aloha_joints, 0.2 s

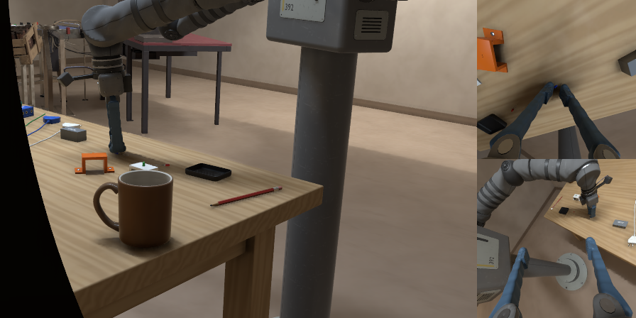R joints 34 51 1 120 -106 123 -42, 398 -223 1139, 1 80 -60, 84 -33 -43, 124. L joints 89 2 -117 55 -96 85 8, 599 10 822, -10 3 -99, -29 -96 0, 14. Camera 1085 1230 1169, -53 -80 -27, -84 54 5
[1.547, 0.028, -2.049, 0.968, -1.675, 1.491, 0.147, 0.11, 0.600, 0.887, 0.015, 2.090, -1.857, 2.138, -0.742, 1.00]

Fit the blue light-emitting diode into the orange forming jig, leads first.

[1.551, 0.036, -2.051, 0.987, -1.681, 1.476, 0.087, 0.11, 0.600, 0.887, 0.015, 2.090, -1.857, 2.138, -0.741, 1.00]
